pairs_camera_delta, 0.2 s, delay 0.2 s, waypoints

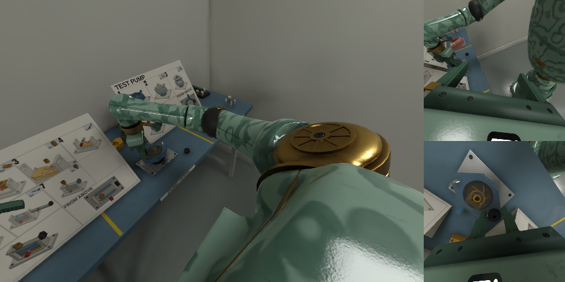R -270 48 630, -1 72 69, 34 65 -68, 33. L -299 156 234, 72 -2 70, 39 84 -38, 110. Base. Camera 553, 0 -73 -69

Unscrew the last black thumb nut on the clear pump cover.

R: position x=+0 y=-1 z=+0 rotation rx=-0.5 ry=+38.4 rz=+36.4 | L: position x=+0 y=+1 z=+1 | base forward=+0 left=+0 turn_left=+0.0
